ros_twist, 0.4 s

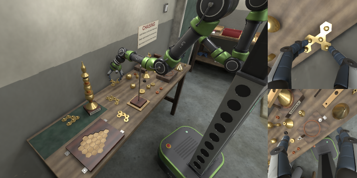R 474 -122 213, 32 6 -95, -32 -93 -16, 126, tips 0 -75 146, 12 74 147, -12 74 147. L 637 369 69, 2 -1 -100, 50 86 0, 60, tips 0 53 145, 12 -19 149, -12 -29 148. Base. Camera -238 851 736, 63 -48 -61, -59 -81 2

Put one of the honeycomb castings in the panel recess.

right_twist: {linear: {x: -0.001, y: 0.000, z: 0.000}, angular: {x: 0.00, y: 0.00, z: 0.00}}
right_gripper: {position: 0.126}
right_thumb: {thumb_x: 0.000, thumb_y: 0.000, thumb_z: 0.000}
right_index: {index_x: 0.000, index_y: 0.000, index_z: 0.000}
right_middle: {middle_x: 0.000, middle_y: 0.000, middle_z: 0.000}
left_twist: {linear: {x: -0.063, y: -0.018, z: 0.204}, angular: {x: 0.17, y: -0.59, z: 0.00}}
left_gripper: {position: 0.045}
left_thumb: {thumb_x: 0.000, thumb_y: 0.000, thumb_z: 0.000}
left_index: {index_x: 0.000, index_y: 0.000, index_z: 0.000}
left_middle: {middle_x: 0.000, middle_y: 0.000, middle_z: 0.000}
cmd_vel: {linear: {x: 0.000, y: 0.000}, angular: {z: 0.000}}
